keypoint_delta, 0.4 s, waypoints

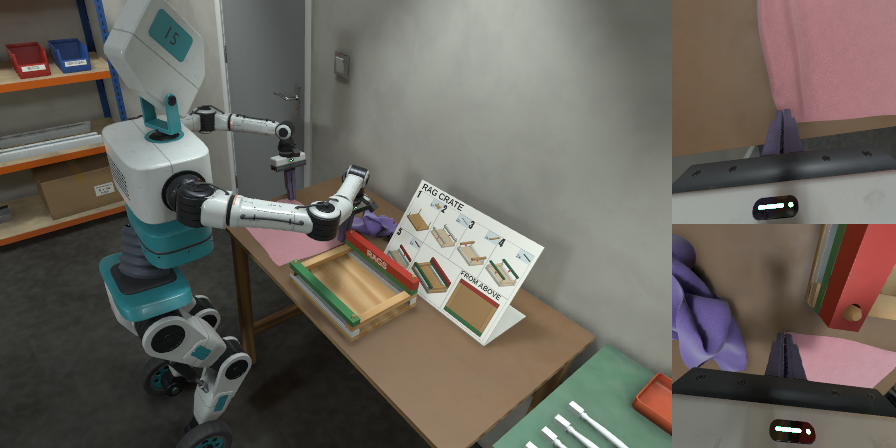R 61 925 1301, -12 98 13, -80 -2 -61, 3. L -133 925 1563, 9 98 -15, -80 -2 -60, 2. Base. Camera 941, 2 56 83, 100 -4 0

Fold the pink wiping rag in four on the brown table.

R499503498503500502496500496 L498502500496500497503500503 B500500500
